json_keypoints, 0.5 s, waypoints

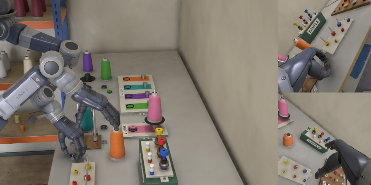R 478 -406 1086, 0 0 -100, 100 -1 0, 96, tips 15 -12 123, 21 106 124, 4 106 125, -13 107 122, -28 104 102. L 372 -203 858, 4 -2 -100, -86 51 -4, 39, tips 15 -20 124, 23 -73 126, 6 -74 125, -10 -40 66, -21 -39 60. Base. Camera 530 -1515 1693, 6 91 -41, 100 -8 -1
{"right": {"points": [478.3, -406.2, 1206.1, 419.9, -405.4, 1086.2, 535.9, -406.4, 1085.9], "thumb": [15.0, -12.0, 123.1], "index": [21.1, 105.6, 124.2], "middle": [4.0, 106.3, 125.3], "ring": [-12.5, 106.7, 121.6], "little": [-28.1, 104.4, 102.2]}, "left": {"points": [367.7, -200.6, 978.3, 347.0, -188.1, 857.1, 397.6, -217.9, 859.7], "thumb": [15.0, -20.0, 124.1], "index": [23.5, -73.5, 125.6], "middle": [6.1, -74.1, 125.3], "ring": [-9.7, -40.3, 66.4], "little": [-21.1, -39.1, 59.8]}, "base": [0.0, 0.0, 0.000]}

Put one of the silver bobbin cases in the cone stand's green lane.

{"right": {"points": [478.2, -406.2, 1206.1, 419.9, -405.3, 1086.3, 535.9, -406.3, 1086.0], "thumb": [14.9, -12.0, 123.1]}, "left": {"points": [367.8, -200.1, 974.8, 353.9, -191.6, 853.9, 391.2, -213.5, 855.8], "thumb": [15.1, -28.1, 123.4], "index": [23.6, -63.3, 125.0], "middle": [6.1, -65.0, 124.5], "ring": [-9.7, -40.4, 65.4], "little": [-21.1, -39.1, 58.8]}, "base": [-0.1, 0.0, 0.000]}
